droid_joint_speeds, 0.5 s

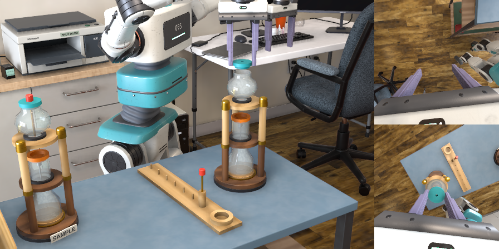R joints 133 40 -109 79 -60 105 107, 476 -264 375, 1 -1 -100, -94 -35 -1, 52. L joints 118 71 -98 105 -76 106 2, 400 381 258, 0 1 -100, -54 -84 0, 100. Torso joints 392. Base. Camera 950 -1609 779, -40 83 -39, 90 43 -2

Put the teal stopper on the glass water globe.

[-0.01, 0.02, 0.00, 0.05, -0.01, -0.03, 0.03, 0.66, 0.00, 0.00, 0.00, 0.00, 0.00, 0.00, 0.00, 0.22, 0.000, 0.000, 0.000, 0.000]
